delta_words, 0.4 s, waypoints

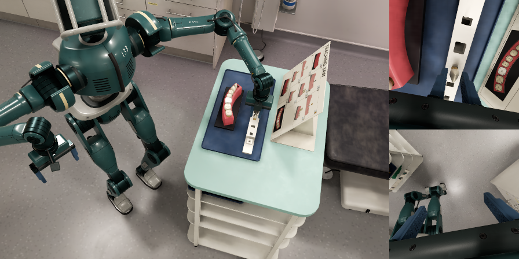R -425 1010 570, 0 100 0, -72 0 -69, 110. L 287 1234 974, 0 100 0, 96 0 -27, 26. Base. Camera 2122, 1 81 58, 100 -1 0

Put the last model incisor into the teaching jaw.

R right 0 L down 4 tipaway 0 close 26 B500500500
